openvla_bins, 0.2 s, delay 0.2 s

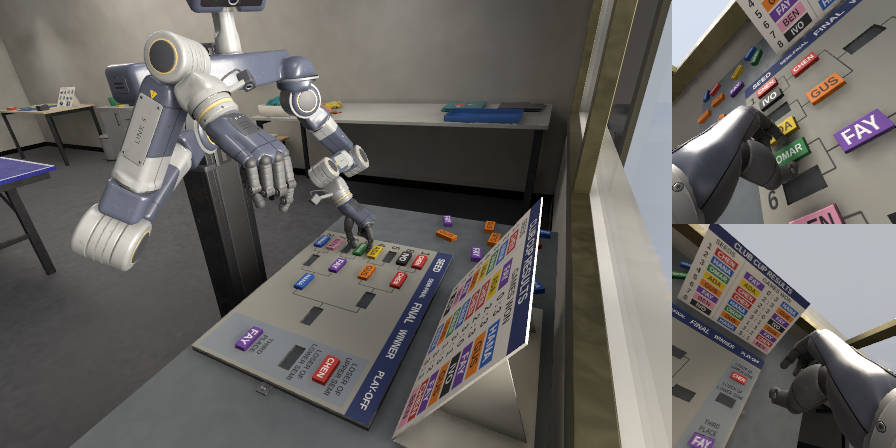R -101 -34 564, 8 89 45, 87 16 -47, 17, tips 15 24 124, 15 69 125, 7 43 74, -10 40 66, -22 39 60. L 72 64 1058, 7 89 44, -87 -16 46, 16, tips 15 -26 124, 15 -69 125, 6 -45 62, -10 -43 55, -22 -42 51. Base. Camera 546, -7 -89 -44

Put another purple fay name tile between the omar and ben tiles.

128 128 128 128 128 128 46 128 128 128 128 128 128 128 128 128 128 128 128 128 128 128 144 121 124 129 133 129 112 128 141 128 128 116 128 128 128 130 128 128 130 129 130 130 128 128 128
